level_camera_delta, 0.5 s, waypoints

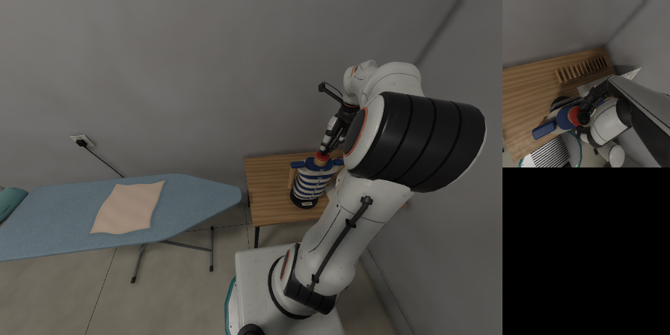R 329 505 540, -32 90 -30, 71 44 55, 40, tips 22 35 176, 34 97 178, 9 97 178, -14 57 94, -31 56 84. Base. Camera 921, 0 76 64, 100 0 0

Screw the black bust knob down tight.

R496500499501395500501t500499500r500500500l501500499 B500500500
